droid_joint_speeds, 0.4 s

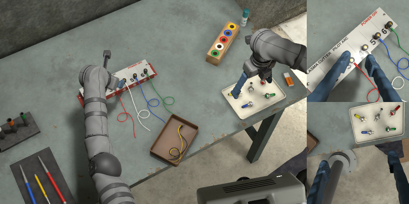R joints 91 68 -81 110 137 -124 86, 470 -369 234, 0 0 -100, 0 -100 0, 124. L joints 70 0 -44 31 79 -79 -10, 789 21 87, 31 -39 -86, -77 -64 1, 33. Camera -113 305 1624, 43 -21 -88, -45 -89 0

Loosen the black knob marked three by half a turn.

[0.00, 0.00, 0.00, 0.00, 0.00, 0.00, 0.00, 0.00, -0.03, -0.03, 0.06, -0.15, 0.00, 0.21, -0.22, 0.73]
